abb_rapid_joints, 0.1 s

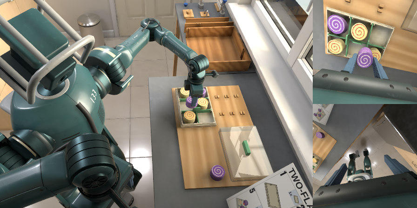R joints 152 35 -119 95 -42 99 -129, 379 -173 422, 0 0 -100, 0 -100 0, 110. L joints 116 99 -117 121 -94 90 -121, 310 436 112, 0 -1 -100, 58 -81 1, 45. Torso joints 426. Base. Camera 541 -261 947, -33 55 -77, 86 52 0
T_ROB_R: MoveAbsJ [151.8,35.2,-118.6,95.1,-41.7,98.8,-129.1], vmax, fine, tool0;
T_ROB_R: g_MoveTo 110.0;
T_ROB_L: MoveAbsJ [115.6,98.8,-117.2,121.0,-93.6,90.1,-121.3], vmax, fine, tool0;
T_ROB_L: g_MoveTo 44.7;
Set_torso [426.4];
Set_base [0.0,0.0,0.0];

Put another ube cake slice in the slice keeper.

T_ROB_R: MoveAbsJ [151.7,35.2,-118.6,95.1,-41.8,98.7,-129.2], vmax, fine, tool0;
T_ROB_L: MoveAbsJ [118.2,105.4,-120.4,121.5,-97.1,91.1,-127.4], vmax, fine, tool0;
T_ROB_L: g_MoveTo 43.7;
